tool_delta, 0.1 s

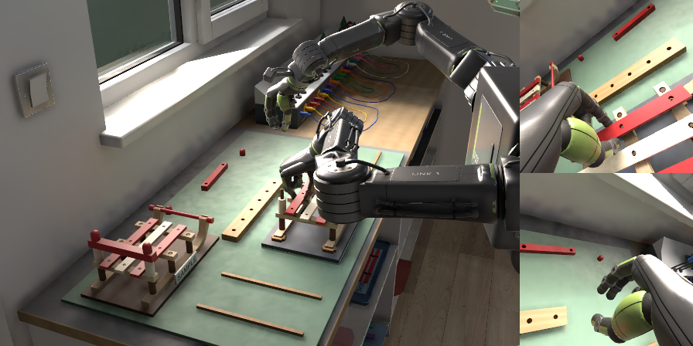R 38 577 1393, 0 100 0, -54 0 84, 27, tips 15 26 124, 24 68 125, 6 68 125, -10 40 66, -21 39 60. L 78 666 1174, 3 100 4, 93 -1 -37, 8, tips 15 -30 124, 16 -60 125, 7 -45 63, -10 -43 56, -22 -42 50. Base. Camera 763, -1 46 89, 100 2 0

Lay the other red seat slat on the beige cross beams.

R500500500500500500499t500501500i500500500m500500500r500500499l500500500 L499500505500500500492t501489497i502510496m500500500r500500500l500500500 B500500500
